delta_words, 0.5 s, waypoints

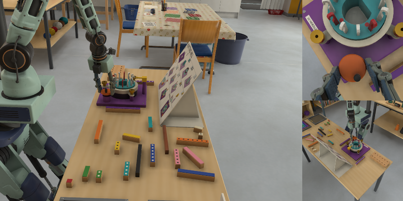R -188 604 1267, 9 96 25, 94 0 -33, 54. Base. Camera 686, 2 46 89, 100 -4 0

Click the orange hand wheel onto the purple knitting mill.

R right 1 up 3 tipaway 0 open 14 B500500500
